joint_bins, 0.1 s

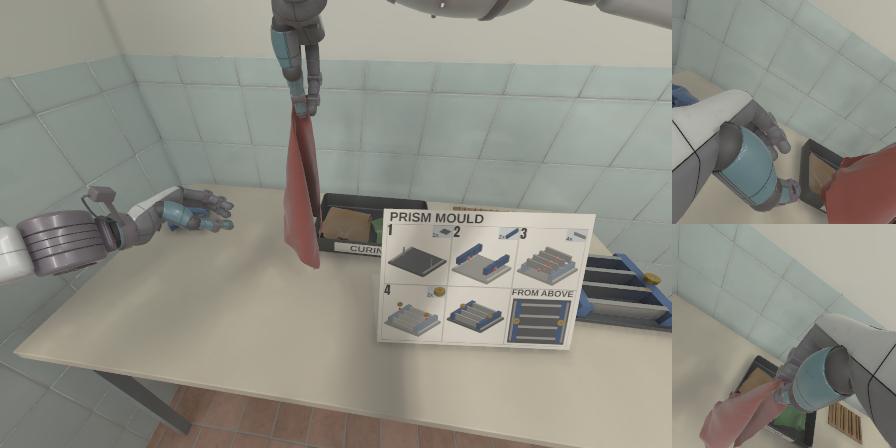R joints 136 19 -84 101 76 -94 81, 690 115 452, 0 0 -100, 100 -2 0, 0, tips 21 53 153, 30 67 156, 6 62 154. L joints 99 90 -90 129 27 -18 130, 645 301 226, 36 -80 -47, -91 -42 1, 39, tips 21 -28 153, 30 -87 155, 6 -87 154. Torso joints 461. Base. Head 6 40. Camera 211 8 589, 76 7 -64, 10 -100 0

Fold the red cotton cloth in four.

126 130 130 128 128 132 119 0 128 128 128 128 128 128 128 128 128 128 128 128 128 128 128 128 83 128 128 128 128 128 128 128 128 128 128 128 128 128 128 128
